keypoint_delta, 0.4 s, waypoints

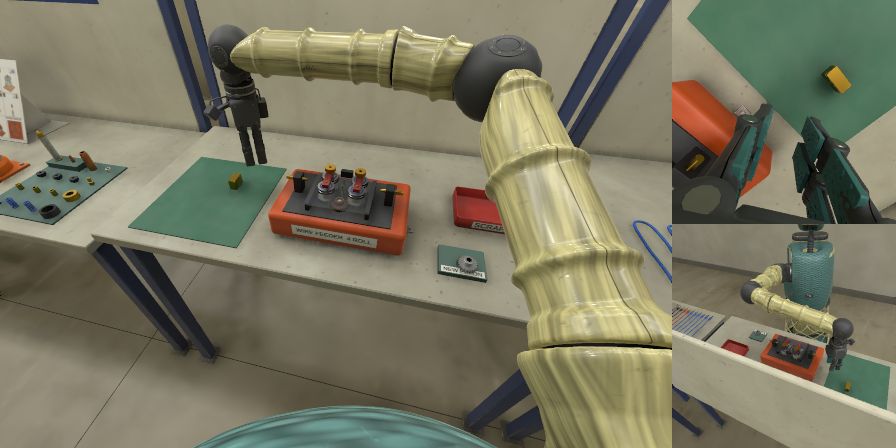R -204 396 662, 0 100 1, -30 -1 95, 33. Base. Head -7 44. Camera 533, 0 70 72, 100 0 0

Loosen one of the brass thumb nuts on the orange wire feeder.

R588463472462500499540501494 B500500500
